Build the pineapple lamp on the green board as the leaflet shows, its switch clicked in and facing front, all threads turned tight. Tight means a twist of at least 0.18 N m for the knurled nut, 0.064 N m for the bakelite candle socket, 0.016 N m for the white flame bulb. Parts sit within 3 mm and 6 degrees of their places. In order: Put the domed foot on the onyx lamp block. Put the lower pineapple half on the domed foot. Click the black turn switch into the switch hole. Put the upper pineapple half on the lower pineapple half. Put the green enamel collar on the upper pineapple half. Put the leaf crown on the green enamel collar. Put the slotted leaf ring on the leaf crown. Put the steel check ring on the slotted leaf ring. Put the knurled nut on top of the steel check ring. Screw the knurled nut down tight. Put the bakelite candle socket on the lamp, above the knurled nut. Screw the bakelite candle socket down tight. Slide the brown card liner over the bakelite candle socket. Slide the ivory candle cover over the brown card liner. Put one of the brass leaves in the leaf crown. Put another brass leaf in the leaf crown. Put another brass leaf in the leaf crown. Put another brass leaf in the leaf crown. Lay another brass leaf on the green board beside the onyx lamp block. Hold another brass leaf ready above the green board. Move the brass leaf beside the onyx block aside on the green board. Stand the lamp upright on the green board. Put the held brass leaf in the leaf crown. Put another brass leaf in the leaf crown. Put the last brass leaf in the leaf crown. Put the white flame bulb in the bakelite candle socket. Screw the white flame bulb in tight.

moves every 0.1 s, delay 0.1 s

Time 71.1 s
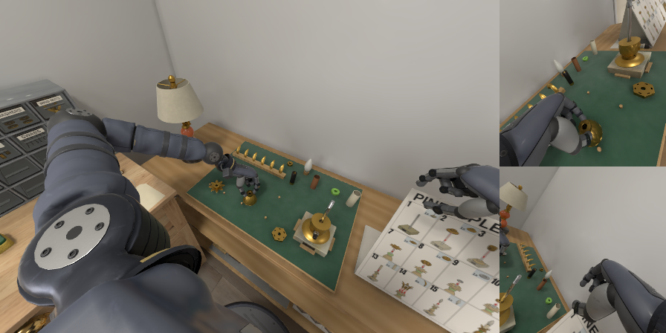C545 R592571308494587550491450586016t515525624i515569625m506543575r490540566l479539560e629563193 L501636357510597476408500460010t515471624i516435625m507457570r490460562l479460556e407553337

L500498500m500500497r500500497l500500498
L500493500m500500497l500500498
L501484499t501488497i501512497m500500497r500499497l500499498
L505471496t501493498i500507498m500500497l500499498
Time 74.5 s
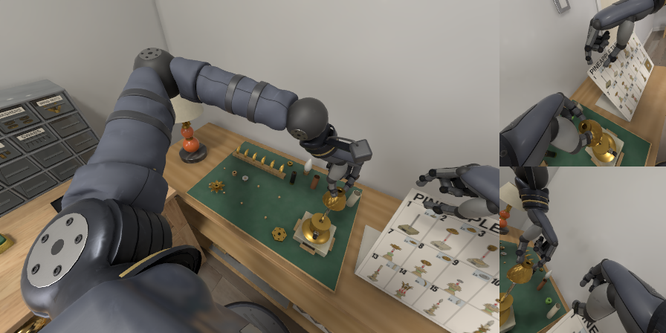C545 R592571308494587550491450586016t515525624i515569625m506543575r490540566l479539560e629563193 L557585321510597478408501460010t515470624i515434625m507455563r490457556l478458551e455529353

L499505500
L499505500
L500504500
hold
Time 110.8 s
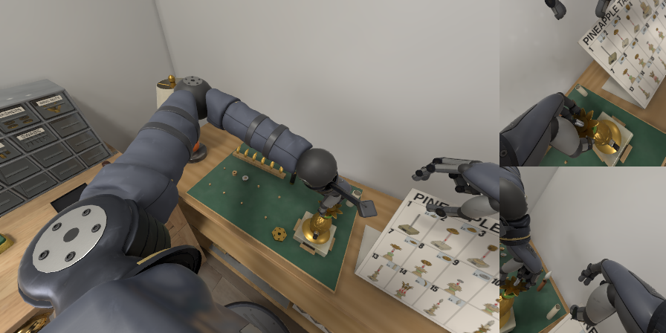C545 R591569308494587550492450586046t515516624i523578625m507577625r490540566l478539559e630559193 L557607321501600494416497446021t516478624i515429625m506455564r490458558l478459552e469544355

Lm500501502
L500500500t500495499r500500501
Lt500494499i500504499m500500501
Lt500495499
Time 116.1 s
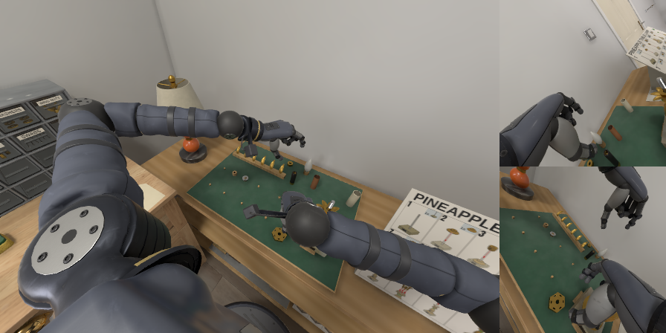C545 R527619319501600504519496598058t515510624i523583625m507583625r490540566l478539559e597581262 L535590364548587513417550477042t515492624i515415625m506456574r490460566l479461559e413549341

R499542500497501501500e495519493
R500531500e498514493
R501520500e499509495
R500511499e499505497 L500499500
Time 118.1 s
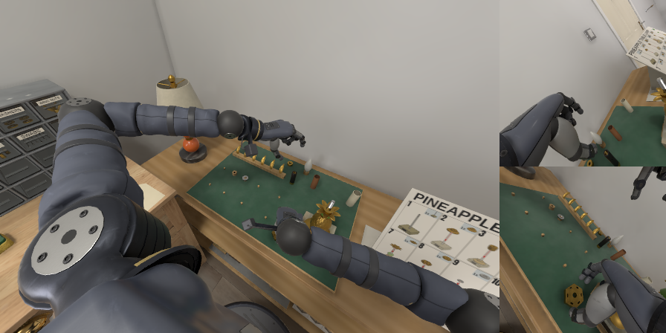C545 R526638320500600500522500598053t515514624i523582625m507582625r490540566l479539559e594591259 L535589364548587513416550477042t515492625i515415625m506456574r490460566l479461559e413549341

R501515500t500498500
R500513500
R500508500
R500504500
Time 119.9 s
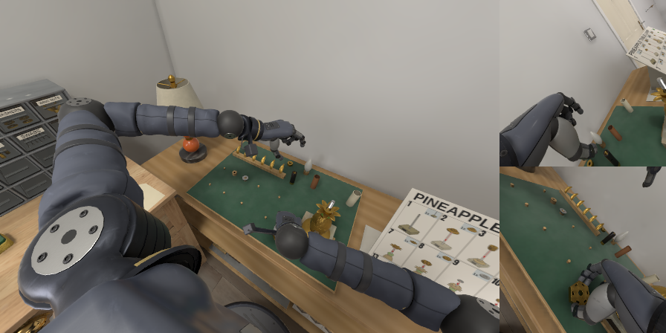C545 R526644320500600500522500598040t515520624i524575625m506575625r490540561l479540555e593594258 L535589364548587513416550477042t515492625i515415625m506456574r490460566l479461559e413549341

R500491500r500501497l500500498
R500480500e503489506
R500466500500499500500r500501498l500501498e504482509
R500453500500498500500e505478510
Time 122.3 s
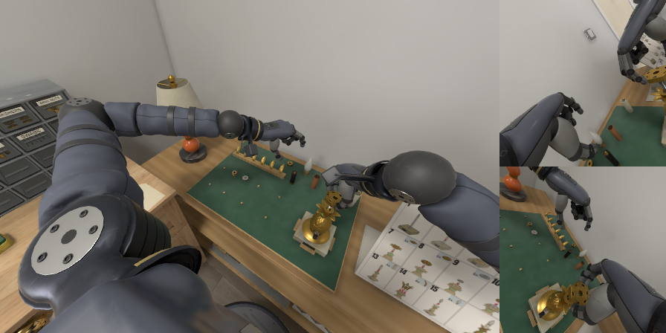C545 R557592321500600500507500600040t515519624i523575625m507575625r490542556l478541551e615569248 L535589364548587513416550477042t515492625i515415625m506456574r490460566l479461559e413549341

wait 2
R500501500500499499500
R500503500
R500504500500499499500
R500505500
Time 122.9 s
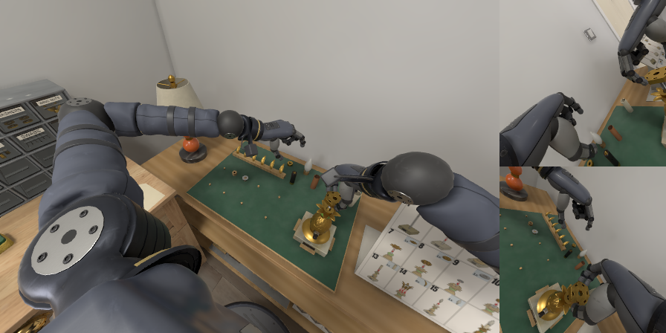C545 R557593321501600500506500600040t515519624i523575625m507575625r490542556l478541551e615569248 L535589364548587513416550477042t515492625i515415625m506456574r490460566l479461559e413549341

R500505500
R500505500
R500504499
hold
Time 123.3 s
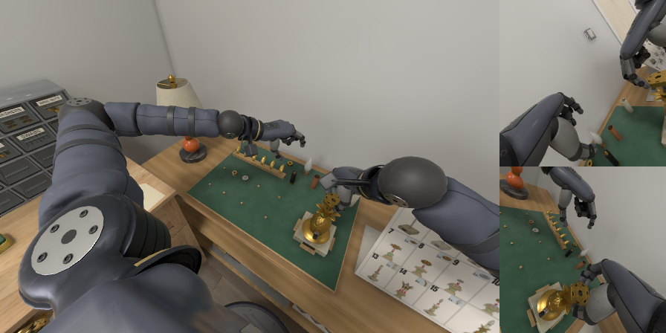C545 R557595321501600500506500600040t515519624i523575625m507575625r490542556l478541551e615571248 L535589364548587513416550477042t515492625i515415625m506456574r490460566l479461559e413549341

hold
R500499500
hold
R500503500
R500507500
R500512500
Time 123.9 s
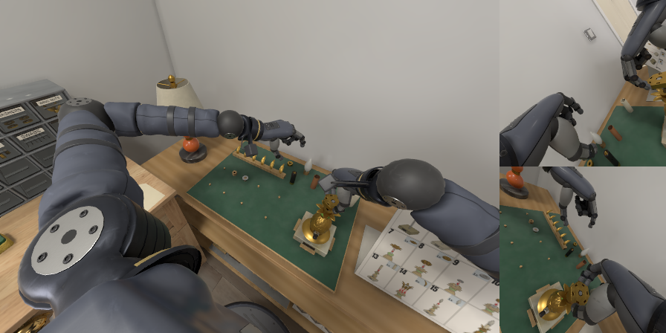C545 R557597321501600500506500600040t515519624i523575625m507575625r490542556l478541551e615571247 L535589364548587513416550477042t515492625i515415625m506456574r490460566l479461559e413549341

R500515500
R500514500
R500509500e502501497
R500504499e501498499
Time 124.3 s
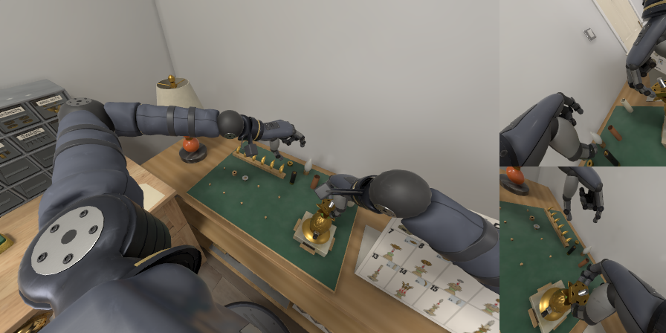C545 R557602321501600499506500600040t515519624i523575625m507575625r490542556l478541551e615575246 L535589364548587513416550477042t515492625i515415625m506456574r490460566l479461559e413549341

hold
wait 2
Rt502514498r500501499
hold
hold
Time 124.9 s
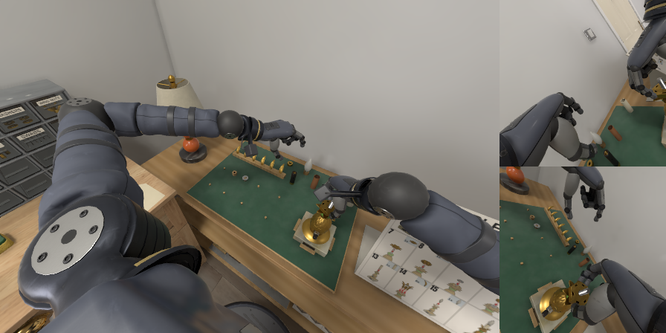C545 R557603321501600500506500600040t515519624i523575625m507575625r490542556l478541551e615574246 L535589364548587513416550477042t515492625i515415625m506456574r490460566l479461559e413549341

R500500500 Li500499500
Lt500503500i502495501m499500508
Lt500510500i504490501m499492528
Lt500517499i506483499m499465546
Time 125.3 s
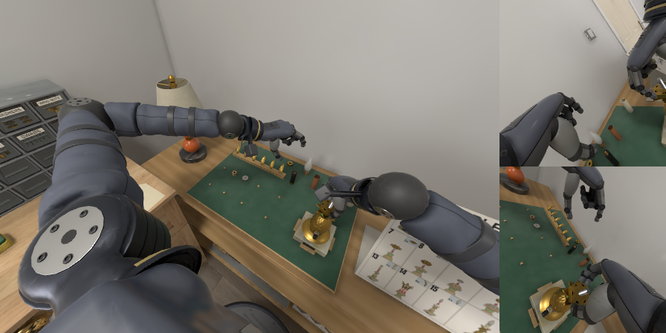C545 R557603321501600500506500600040t516519624i523575625m507574625r490543556l478541551e615574246 L535589364548587513416550477043t515493625i515413626m506456576r490460566l479461559e413549341

Lt500516498i506488499m501441539
Lt500511498i502493499m501455521
Lt500505499i503496499m501473503
Lm500488500
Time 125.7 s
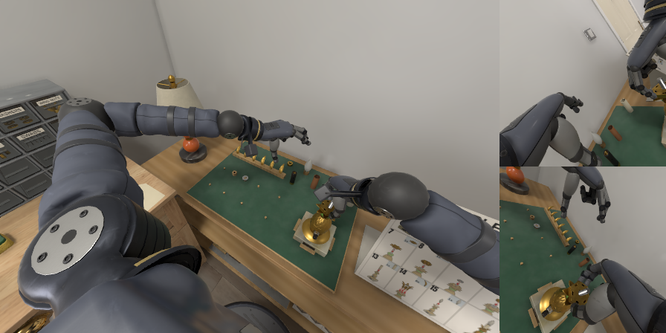C545 R557603321501600500506500600040t516519624i523575625m507574625r490543556l478541551e615574246 L535589364548587513416550477096t515511623i522396625m506403626r490460566l479461559e413549341

hold
hold
hold
Rt500508499i500496500m500496499 L497503501t500488502i500507501m500507500
Rt500501500i500499500m500499500 L493507503t500483502i500512501m500512500
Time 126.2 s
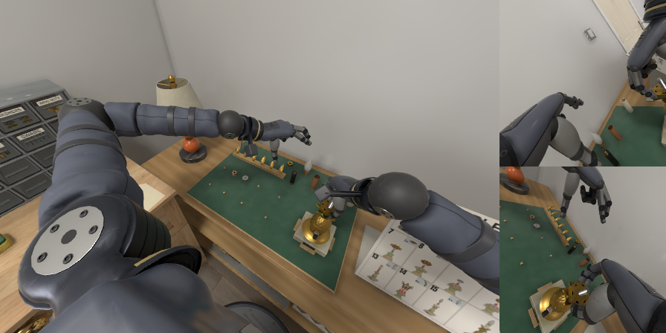C545 R557603321501600500506500600040t516519624i523575625m507574625r490543556l478541551e615574246 L535589364548587513416550477096t515513623i524395625m506393626r490460566l479461559e413549341

Rt500499500i500501500m500501500 L487513506500499502500t500485501i500511500m500511500
R500499500t500498500i500503500m500503500 L481518510499499504500t500490500m500511500
R500494500t500497500i500504500m500504500 L475524513498498508500t500490500i500508499m500512500
R500486500t500494500i500506500m500506500r500499501l500499501 L471528515497497512500t500487500i500511500m500512500
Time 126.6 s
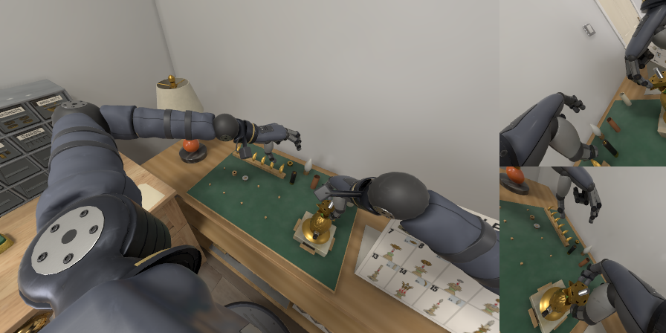C545 R557603321501600500506500600044t516517625i524576625m507576626r490543556l478541551e615574246 L529595366545588513415547476072t515495625i524408626m506407626r490460566l479461559e410550339

R500475499t500493500i500505500m500506500r500497503l501498503 L469530516496496514500t500489500i500512500m500512500
R502467499501500500500t500495500r500498506l500498505 L469531517495496514500t500498500m500507500
R513464494506498500500 L468532517495495514500t500498499i500502500m500503499r500500499
R526465488512496500500i500501500r500500503l500500502 L469532517495495515500i500503500m500503500r500500501
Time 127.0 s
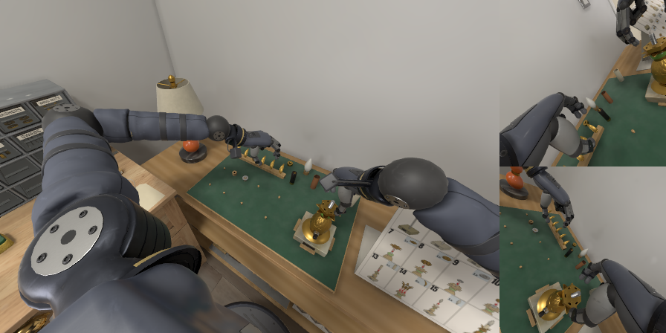C545 R557593321501600500506500600057t515511625i524582625m507583626r490540559l479539554e615569248 L515608373527596509409529469047t515483625i524421625m506421626r490460566l479461559e407551336

R539468481518495501500r500500502l501500502 L471532515495496515500t500499500i500502500m500502500r500500499
R547472478523493501500r500500502 L474532514495497513500t500495499i500504499m500504499r500500498l500500498
R548476478524493501500r500500502 L477532512496497510500t500499500i500501500m500501500r500500499l500500501e505500505
R544479480521493501500r500500502l500500502 L482530510498498507500t500495500i500503500m500502500l500500499e505500505
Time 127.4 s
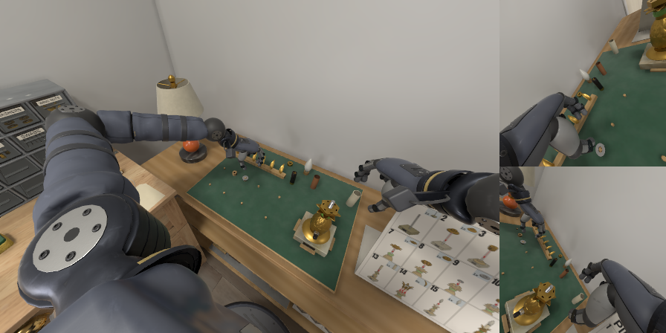C545 R572579315500597526498474597058t515510625i524583625m507584625r490540563l479539557e626569226 L502623380507600502408507462042t515482624i524424625m506424625r490460565l479461559e408552337

R536483484516495501500r500500502 L489526506t500501501i500501501m500500501r500500501l500500501e506501505
R529487488511497501500r500500502 L495522503500499501500t500497500i500502500m500502500e505501506
R520491493 L498515501t500502500i500500499m501500500r500500501
R512495496502499501500 L500509500i500500499
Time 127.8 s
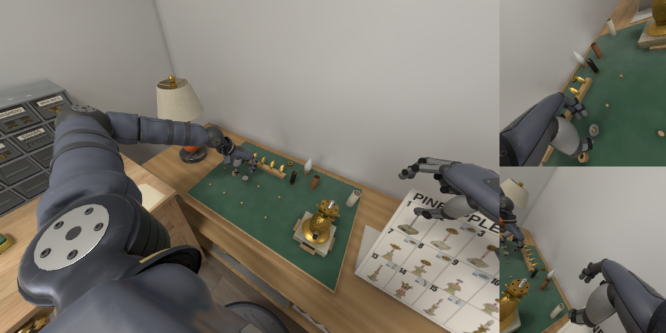C545 R588571309496587549492451587058t515510625i524583625m507584625r490540565l478539559e629570199 L496634383500600500408500460038t515479624i524426626m506426625r490460565l478461559e411552339

R505497498 Li500499500m500499500
R502499499
hold
L500500500
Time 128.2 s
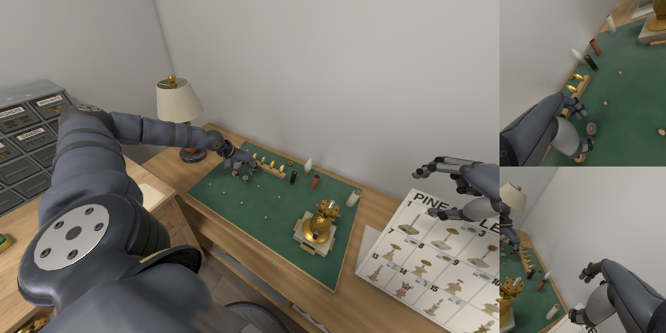C545 R591569307495586550491449586058t515510625i524583625m507584625r490540566l478539559e629569195 L496637382500600500409500460040t515481624i524425625m506425625r490460566l478461559e411552340

hold
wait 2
L500503500t500498500m500501500
L500508501t500493499i500502500m500503499r500500498l501500499
L501513501t500498500i500501500m500501500r500499500l501500500
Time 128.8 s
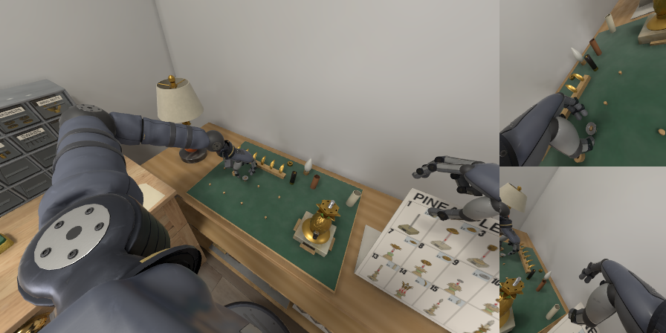C545 R591569308495586550492449586058t515510625i524583625m507584625r490540566l478539559e629569195 L496638383500600500409500460039t515480624i524425625m506426625r490460566l478461559e412552340

L501515500t500495500i500503500m500503500r500500499l500500499
L500512500t500500501i500501500m500500501r500500501l500500501
L499507500t500502500
L500503499e501504500
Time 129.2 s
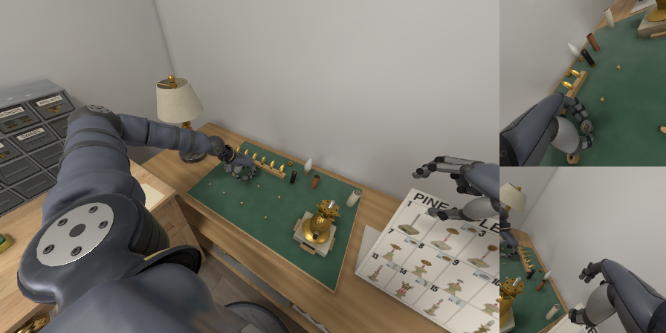C545 R591569308495586550492450586058t515510625i524583625m507584625r490540566l478539559e629569195 L496643383500600500409500460033t515476624i524428625m506428626r490460565l479461559e414553341

Le499504499
L500500500
hold
Lt500496500i500503500m500505499
Lt500489500i500511500m500513499
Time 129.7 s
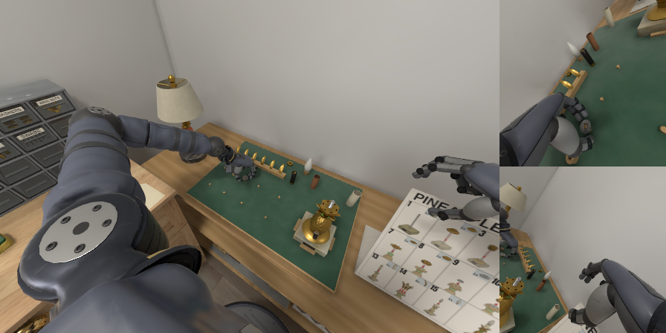C545 R591569308495586550492450586058t515510625i524583625m507584625r490540566l478539559e629569195 L496643383500600500409500460036t515478624i524428625m506428626r490460566l479461560e414554341

Lt500489500i500511500
Lt500499500i500501500m500501500
Lt501496498i499499499m500500498r500500498l500500498
Lt501492497i499500499m500501498r500500497
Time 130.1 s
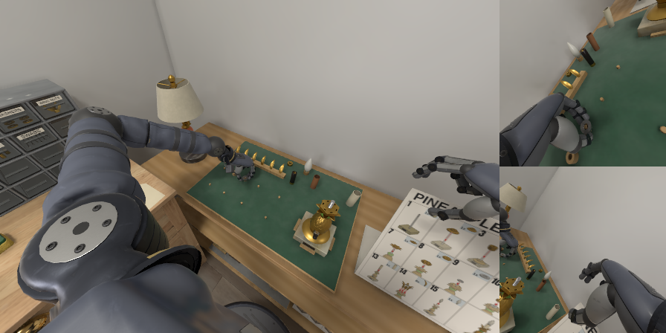C545 R591569308495586550492449586058t515510625i524583625m507584625r490540566l478539559e629569195 L496643383500600501409500460022t515473625i524435626m506436626r490460566l479461560e414554341

Lt501493498l501500497
Lt500494499i500504499m500504499r500500497
Lr500500497l501499497
Lr500500497
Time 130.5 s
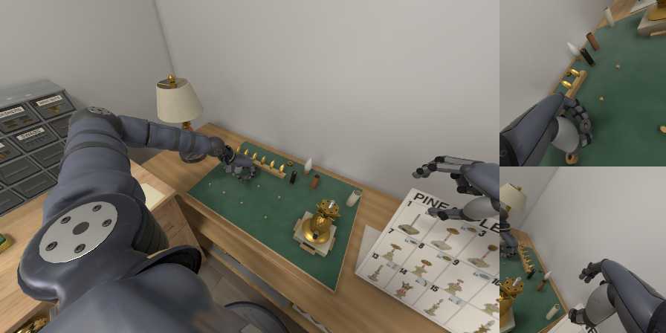C545 R591569308495586550492450586058t515510625i524583625m507584625r490540566l478539559e629569195 L496644383500600500409500460021t516471623i523434625m506435625r490460563l479461557e414554341

L500499500r500500497l500500498
L500494500r500500497l500500498
R500500500 L501486499
L507476492r500499498l500499498
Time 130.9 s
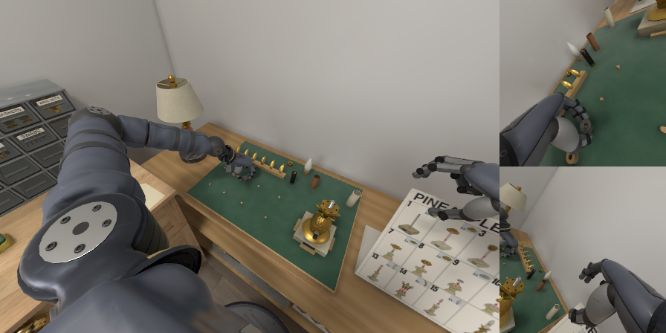C545 R591569308495586550492450586058t515510625i524583625m507584625r490540566l478539559e629569195 L496643383500600500409500460021t515471624i524435625m506435625r490460559l479460554e413554341

L515468484
L524465474
L532464467r499499499l500499499
L537465463
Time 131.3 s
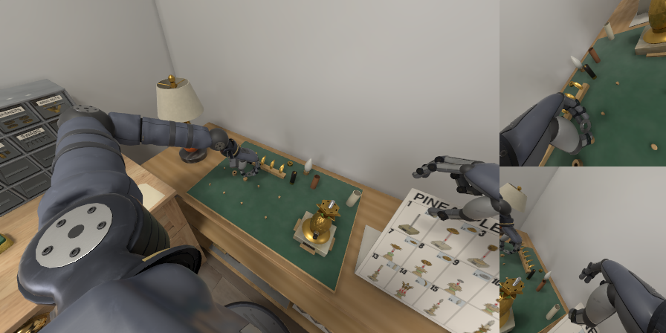C545 R591569308495586550492450586058t515510625i524583625m507584625r490540566l478539559e629569195 L502630376500600501409501459021t515471624i524435625m506435625r491459557l479459552e411552339

L538467461e517490511
L538469460t499493498r500498499
L538469460
L539469460
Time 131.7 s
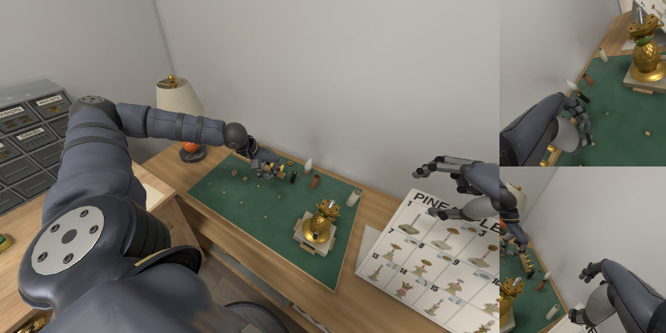C545 R591569308495586550492450586058t515510625i524583625m507584625r490540566l478539559e629569195 L518615360500600501409501459021t515471624i524435625m506435625r490458556l478458551e418548344

L539468461
L538468461499501500500e544478515
L538469461
L537469461
